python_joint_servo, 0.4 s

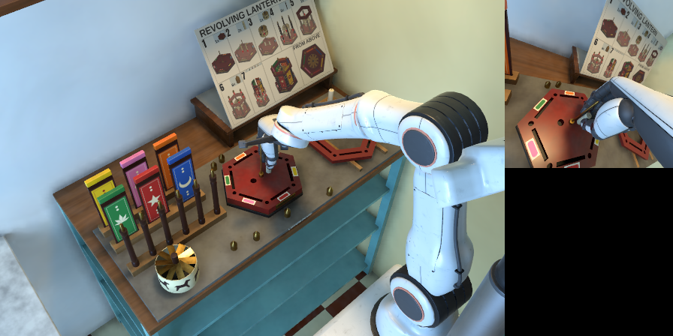R joints 4 8 124 -55 23 64, 609 -72 95, 2 2 -100, 86 -51 1, 2, tips 22 56 176, 35 82 178, 9 77 177, -14 58 84, -28 53 78. Torso joints 483. Base. Camera -92 539 1129, 52 -41 -75, -64 -77 -2
arm.servo_j([0.069, 0.132, 2.168, -0.952, 0.394, 1.118])
arm.gripper.move(0.002)
arm.move_thumb(0.022, 0.056, 0.176)
arm.move_index(0.035, 0.082, 0.178)
arm.move_middle(0.009, 0.077, 0.177)
arm.move_ring(-0.014, 0.058, 0.084)
arm.move_little(-0.028, 0.053, 0.078)
torso.move(0.483)
base.move(0.000, 0.000, 0.000)

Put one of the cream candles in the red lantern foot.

arm.servo_j([0.068, 0.151, 2.176, -1.009, 0.374, 1.189])
arm.gripper.move(0.000)
arm.move_thumb(0.024, 0.073, 0.169)
arm.move_index(0.032, 0.072, 0.174)
arm.move_middle(0.008, 0.069, 0.173)
arm.move_ring(-0.014, 0.058, 0.083)
arm.move_little(-0.027, 0.053, 0.078)
